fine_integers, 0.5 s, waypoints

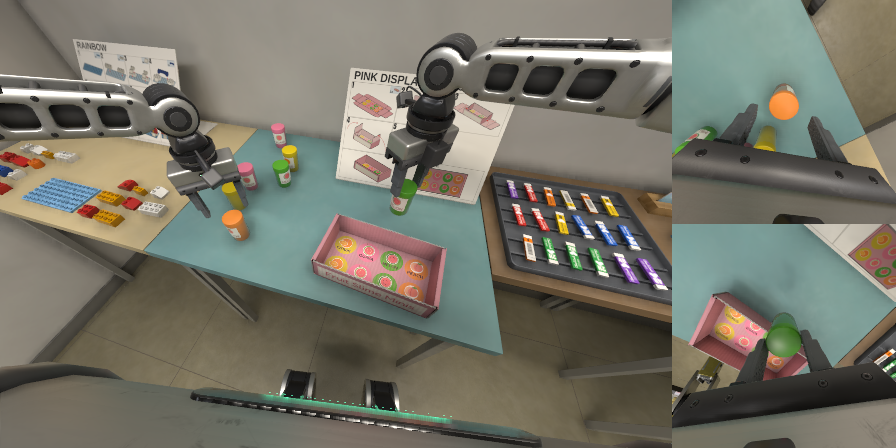R 474 -102 168, 1 0 -100, 56 -83 0, 46. L 427 289 112, 0 0 -100, -52 85 0, 71. Base. Head 6 52. Camera 115 8 482, 61 6 -79, 10 -99 0
47372,-10151,16813,29991,9267,118,4608,42750,28862,11237,8451,-30212,-11,7122,0,0,0,1033,9087

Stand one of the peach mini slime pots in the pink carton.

38844,-9747,16517,26854,16333,-65,4241,42752,28872,11215,8455,-30216,-15,7122,-4,-2,0,1038,9084
